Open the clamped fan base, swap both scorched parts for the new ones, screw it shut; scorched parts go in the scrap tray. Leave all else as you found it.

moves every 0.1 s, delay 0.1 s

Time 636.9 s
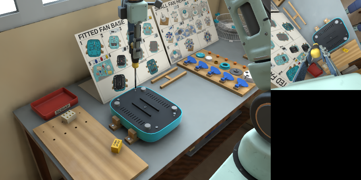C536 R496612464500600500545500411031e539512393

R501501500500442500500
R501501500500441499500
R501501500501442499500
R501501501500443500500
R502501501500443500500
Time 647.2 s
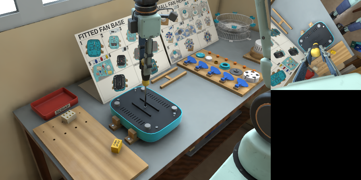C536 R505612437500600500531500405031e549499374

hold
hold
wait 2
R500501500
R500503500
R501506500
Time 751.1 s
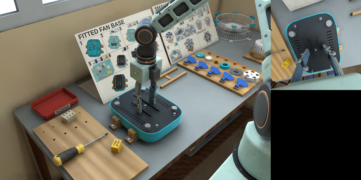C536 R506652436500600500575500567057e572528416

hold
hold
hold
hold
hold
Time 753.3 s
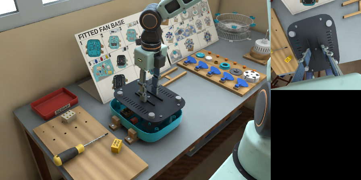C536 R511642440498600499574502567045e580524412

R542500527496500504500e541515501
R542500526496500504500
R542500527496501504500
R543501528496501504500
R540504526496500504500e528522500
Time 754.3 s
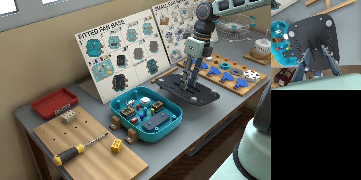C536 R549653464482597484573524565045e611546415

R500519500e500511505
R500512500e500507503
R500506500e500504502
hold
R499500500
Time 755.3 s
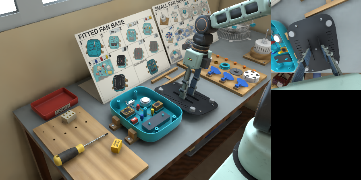C536 R549661464483597485573523565045e611550416

hold
hold
hold
hold
R502490501
R503479502500501500497
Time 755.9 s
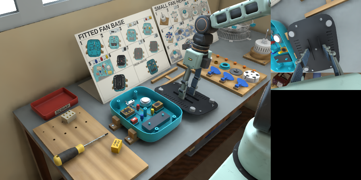C536 R549661464483597485573523565057e611550416

R500467502502507500500
R494463499504516500492
R482474491507528499500e493458478
R472490483509538499495
R468499480509540498500
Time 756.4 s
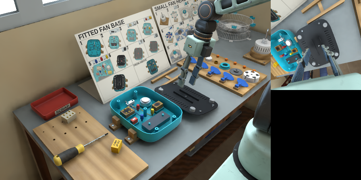C536 R545646462481598499590518540047e607529406

R469500481509539496500
R471500482508537495494
R472499483507537495500e426471484
R473498483506536495495
R472500482505537493500
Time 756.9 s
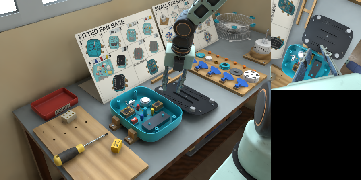C536 R531646453496598522597508479038e575511399

R470502481504539491500
R475505484503533492500
R482507488502524495500e469514508
R491506493501512498500
R496503497500504499500
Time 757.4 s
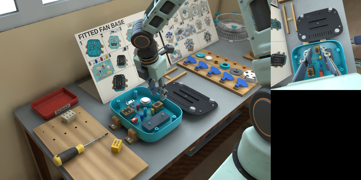C536 R517648445524594522567500426033e547514399

hold
hold
hold
R500510500
R500521499
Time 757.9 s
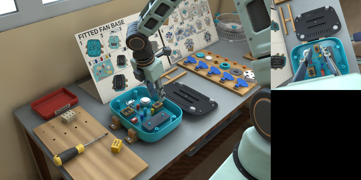C536 R517648445525594522566500425033e547514400

R500525499
R500521499
R500513499
R500506500
hold
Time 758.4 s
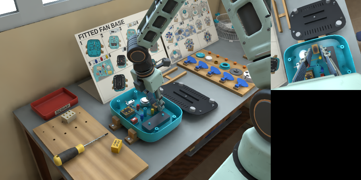C536 R517659444525594522567500425033e542520404

hold
R500500500500500500480
hold
hold
hold
hold
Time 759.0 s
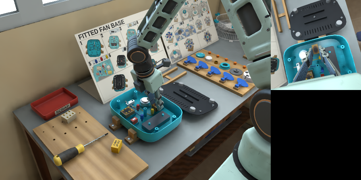C536 R517659444525594522567500425023e542520404

hold
hold
hold
R500489500
R499478500e512488492
R494467498500498500500e514483487
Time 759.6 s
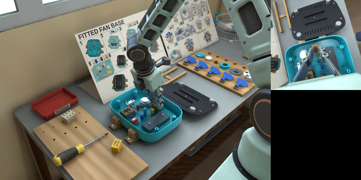C536 R517656444525594522567500425023e542519403

R484463496500495500500e509483484
R462475490500489500500e494492489
R443492485500483500500e479505497
R434501483500479499500e472512500
R433501482500478500500e471514500
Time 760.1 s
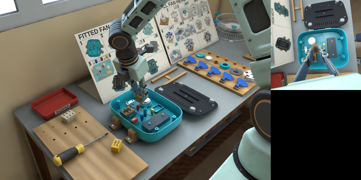C536 R498644440520594526580500440023e542514398

R433500481500479501500e472515500
R433499482500479501500e472517500
R432500483500478501500e471519499
R433500484500478501500e472521499
R432501491501474501500e474525502
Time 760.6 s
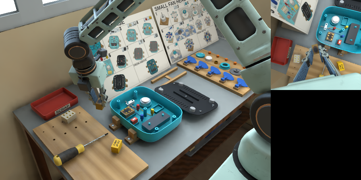C536 R458644430507594532598499481023e523526398

R432503502501469501500
R436505517500464501500
R438506528500460502500
R445507537500459502500
R450509541501459502500e494553524
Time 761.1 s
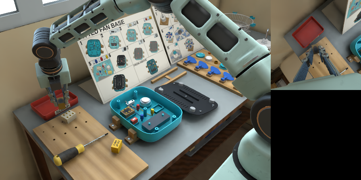C536 R424647439486595529589499546023e513546404

R465519533501470502500e495550518
R481530521501483502500e494540509
R492530509502492501500e495527504
R498524504501497501500e497515502
R500515502e499507501
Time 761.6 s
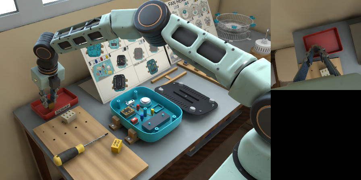C536 R413659448477594523570500572023e510565409

R500507501e500503500
R500502500e500501500
Re500500500
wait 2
R500500500500500500510
R500500500500500500509
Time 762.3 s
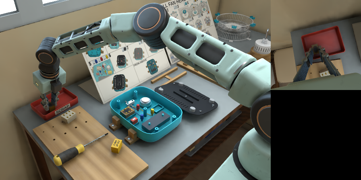C536 R413662449476594523570500572023e510567409

hold
hold
hold
hold
R500488500
R502474499500501500500
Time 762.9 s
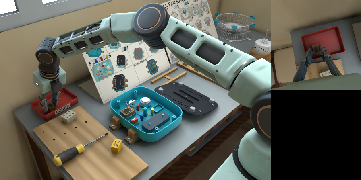C536 R413662449476594523570500572032e510567409

R510462493499505499500
R522461484498509497500e516463501
R537474472496516496500
R549490463494522496500
R555500459493525496500
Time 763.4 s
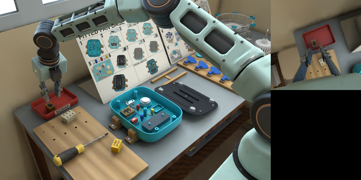C536 R425646440483596523582500558032e519545409

R556501459492525496500e522467496
R556502458491525496500e523470495
R556501458491525496500e523471493
R556501458491525497500e524471492
R556501457491526498500e526471491
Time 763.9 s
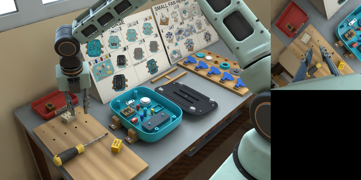C536 R451645420496599516598501520032e529530405

R554502460491525499500e525474490
R550504462492524499500e524477489
R538507471493520500500
R524509480494515500500
R511507491496508500500
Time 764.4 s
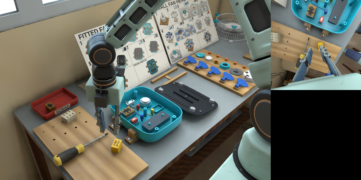C536 R478647399500600503597501476032e541516399

hold
hold
hold
hold
hold
